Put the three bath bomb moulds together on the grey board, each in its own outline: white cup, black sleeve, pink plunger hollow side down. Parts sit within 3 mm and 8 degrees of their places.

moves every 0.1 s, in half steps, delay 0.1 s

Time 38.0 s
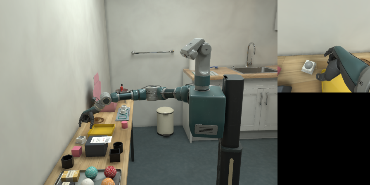C516 R408646590481589458409501542048t515503624i515590625m506543574r490540566l479540559e523603621

R485514466501496502500
R496510485
hold
R503500497
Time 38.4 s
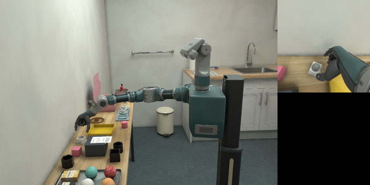C516 R405649584482589458408500539048t515503624i515590625m506543574r490540566l479540559e518603615

hold
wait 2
R502512490t500506500i500494500
R505526481
R504538473t500506500i500494500
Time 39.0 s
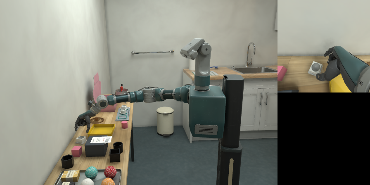C516 R405650584482589458408500540047t515504624i515589625m506543574r490540566l479540559e518604614

R503540472t500505500i500494500
R501538476t500505500i500494500
R499532480i500494500
R499520486t500503500i500495500
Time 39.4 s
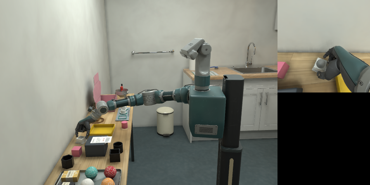C516 R405658579482589458408500540035t515512624i515581625m506543574r490540566l479540559e517608612

R500514490t500503500i500495500
R501506494t500504500i500496500
Rt500504500i500496500
Rt501504500i500496500
